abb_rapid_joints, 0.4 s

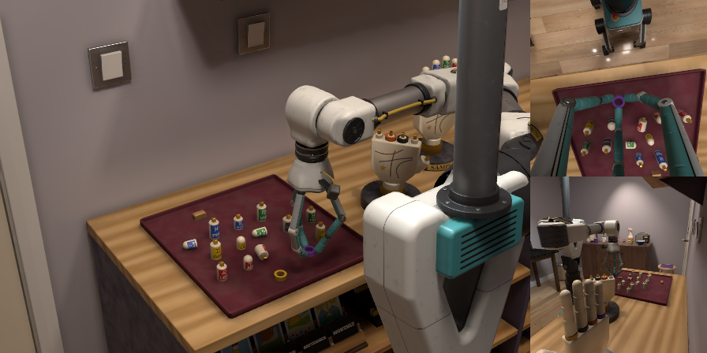R joints 93 44 -87 138 89 -93 44, 431 -90 60, 0 0 -100, 64 77 0, 19, tips 0 -16 199, 14 8 199, -13 7 199. Torso joints 264. Base. Camera -454 647 873, 71 -51 -49, -58 -81 -1
MoveAbsJ [93.4,44.2,-86.7,138.1,89.1,-92.8,43.7], vmax, fine, tool0;
g_MoveTo 19.1;
Set_thumb [0.0,-16.4,198.8];
Set_index [14.3,8.5,199.3];
Set_middle [-12.9,7.3,199.3];
Set_torso [264.0];
Set_base [0.0,0.0,0.0];

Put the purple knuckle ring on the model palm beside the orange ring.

MoveAbsJ [98.0,54.0,-81.7,134.3,97.0,-96.2,50.0], vmax, fine, tool0;
g_MoveTo 4.3;
Set_thumb [0.0,-6.8,195.8];
Set_index [0.6,1.0,194.3];
Set_middle [1.1,-1.0,193.5];
Set_base [0.0,-0.1,0.0];
